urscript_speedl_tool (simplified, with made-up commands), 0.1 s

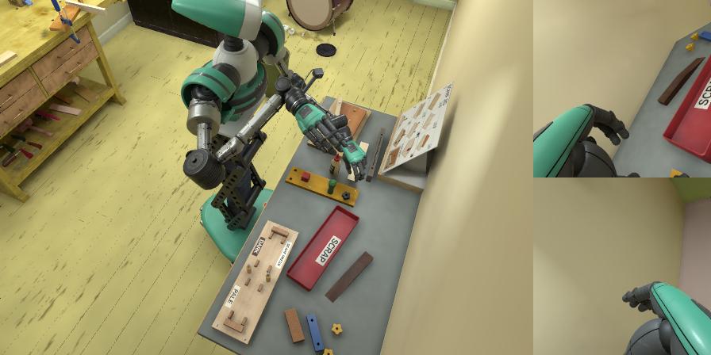R 197 763 684, 67 57 -47, 0 -63 -77, 96, tips 15 -12 123, 21 106 124, 4 106 125, -13 107 122, -28 104 102. L 356 1205 900, 24 93 -29, -37 36 86, 44, tips 15 -17 124, 24 -77 125, 6 -76 125, -10 -40 66, -21 -39 59. Base. Camera 1375, 0 81 59, 100 0 0

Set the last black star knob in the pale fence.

right: speedl(in_tool([-0.006, 0.003, -0.001, 0.00, 0.00, 0.00]), a=5)
right: rq_move(0)
right: set_thumb([0.000, 0.000, 0.000])
right: set_index([0.000, 0.000, 0.000])
right: set_middle([0.000, 0.000, 0.000])
right: set_ring([0.000, 0.000, 0.000])
right: set_little([0.000, 0.000, 0.000])
left: speedl(in_tool([0.006, -0.003, -0.001, 0.00, 0.00, 0.00]), a=5)
left: rq_move(137)
left: set_thumb([0.000, 0.000, 0.000])
left: set_index([0.000, 0.000, 0.000])
left: set_middle([0.000, 0.000, 0.000])
left: set_ring([0.000, 0.000, 0.000])
left: set_little([0.000, 0.000, 0.000])
set_base([-0.005, -0.016, 0.00])
